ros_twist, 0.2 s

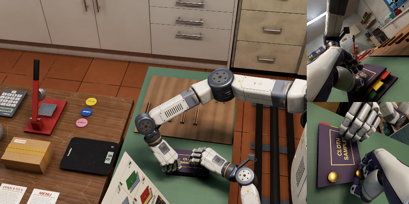R 551 -141 24, 0 -1 -100, -87 50 -1, 6, tips 18 32 106, 19 61 108, 7 44 69, -10 41 61, -21 40 55. L 445 -180 49, 63 -30 -71, -64 31 -70, 15, tips 15 -33 123, 21 -62 126, 4 -62 125, -12 -63 122, -28 -65 109. Base. Camera 378 761 1304, 17 -69 -71, -98 -20 -4

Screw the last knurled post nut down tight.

right_twist: {linear: {x: 0.004, y: -0.004, z: 0.000}, angular: {x: 0.01, y: 0.03, z: -2.00}}
right_gripper: {position: 0.000}
right_thumb: {thumb_x: 0.000, thumb_y: 0.000, thumb_z: 0.000}
right_index: {index_x: 0.000, index_y: 0.000, index_z: 0.000}
right_middle: {middle_x: 0.000, middle_y: 0.000, middle_z: -0.014}
right_ring: {ring_x: 0.000, ring_y: 0.000, ring_z: -0.006}
right_little: {little_x: -0.004, little_y: 0.000, little_z: -0.006}
left_twist: {linear: {x: 0.000, y: 0.000, z: 0.000}, angular: {x: 0.00, y: 0.00, z: 0.00}}
left_gripper: {position: 0.043}
left_thumb: {thumb_x: 0.000, thumb_y: 0.000, thumb_z: 0.000}
left_index: {index_x: 0.000, index_y: 0.000, index_z: 0.000}
left_middle: {middle_x: 0.000, middle_y: 0.000, middle_z: 0.000}
left_ring: {ring_x: 0.000, ring_y: 0.000, ring_z: 0.000}
left_little: {little_x: 0.000, little_y: 0.000, little_z: 0.000}
cmd_vel: {linear: {x: 0.000, y: 0.000}, angular: {z: 0.00}}
